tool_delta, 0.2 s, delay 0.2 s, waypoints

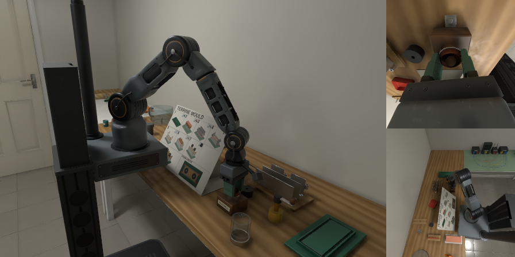R 149 468 749, 1 100 -1, -71 0 -70, 41. Base. Camera 1364, 1 31 95, 100 -2 0

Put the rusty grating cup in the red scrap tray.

R500499482500499502490 B500500500
